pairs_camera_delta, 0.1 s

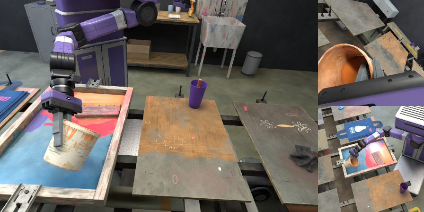R -276 104 544, 15 93 -33, -43 -24 -87, 14. Camera 1460, 6 -81 -59

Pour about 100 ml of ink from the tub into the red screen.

position x=-20 y=+16 z=-22 rotation rx=-6.9 ry=-2.5 rz=+1.0 grip=-14
